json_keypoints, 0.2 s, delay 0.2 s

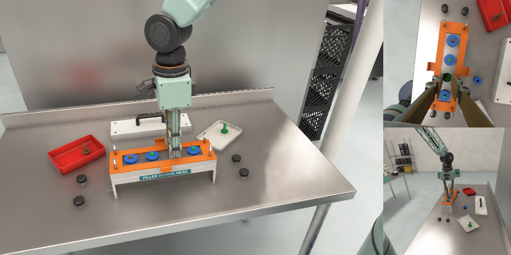R 571 -415 980, 0 0 -100, -1 -100 0, 26. Base. Camera 674 234 1505, -19 -80 -57, -97 23 1
{"arm": {"points": [571.9, -415.5, 1099.8, 571.6, -392.0, 979.8, 571.3, -438.3, 979.7]}, "base": [0.0, 0.0, 0.000]}

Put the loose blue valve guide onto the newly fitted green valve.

{"arm": {"points": [568.8, -441.3, 1135.5, 568.7, -405.8, 1015.6, 568.2, -476.1, 1015.4]}, "base": [-0.1, 0.0, 0.000]}
